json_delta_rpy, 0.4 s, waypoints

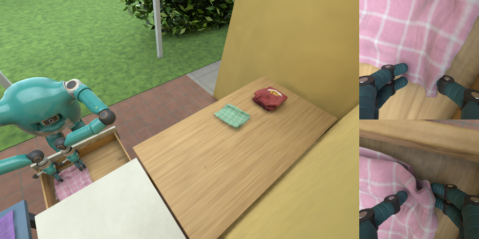R 409 -102 678, 15 0 -99, -95 -27 -15, 34, tips 0 -26 146, 12 25 147, -12 25 147. L 404 30 679, 17 0 -99, -95 -28 -16, 34, tips 0 26 145, 12 -25 147, -12 -25 146. Base. Camera 1180 265 1763, -52 39 -76, 58 81 2

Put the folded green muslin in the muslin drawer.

{"right": {"position": {"x": 17.2, "y": -1.3, "z": 139.9}, "rotation": {"roll": 0.0, "pitch": 8.2, "yaw": 0.1}, "thumb": {"thumb_x": 0.0, "thumb_y": 0.2, "thumb_z": 0.0}, "index": {"index_x": 0.0, "index_y": 0.1, "index_z": 0.7}, "middle": {"middle_x": 0.0, "middle_y": 0.2, "middle_z": 0.1}}, "left": {"position": {"x": 17.8, "y": 0.9, "z": 139.1}, "rotation": {"roll": 0.0, "pitch": 8.4, "yaw": 0.0}, "thumb": {"thumb_x": 0.0, "thumb_y": 0.8, "thumb_z": 0.3}, "index": {"index_x": 0.0, "index_y": -0.1, "index_z": -0.1}, "middle": {"middle_x": 0.0, "middle_y": -0.1, "middle_z": -0.1}}, "base": {"forward": 0.0, "left": 0.1, "turn_left": 0.0}}
